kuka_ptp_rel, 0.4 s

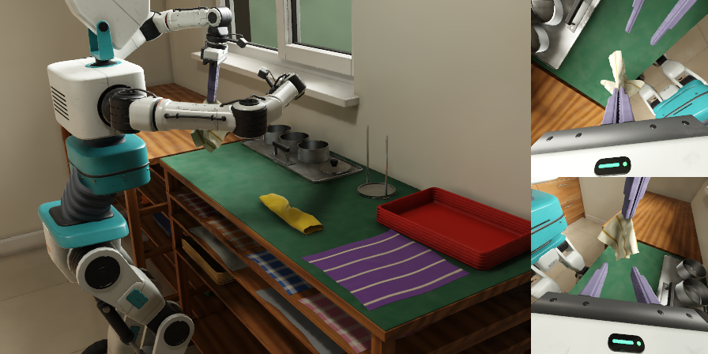R joints 85 45 -83 85 -41 74 -75, 459 -67 183, -25 79 -56, 95 31 0, 54. L joints 119 13 -97 80 121 -105 27, 421 60 256, -13 14 -98, -65 -76 -2, 2. Torso joints 309. Base. Camera -401 -1705 702, 46 81 -35, 86 -51 -5

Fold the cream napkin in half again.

R: PTP_REL {A1 0.36, A2 -5.46, A3 0.21, A4 -7.85, A5 0.55, A6 6.32, A7 -4.31}
R: GRIP(50.3)
L: PTP_REL {A1 1.63, A2 -2.84, A3 -2.90, A4 -1.81, A5 1.77, A6 -1.10, A7 -10.85}
L: GRIP(4.6)
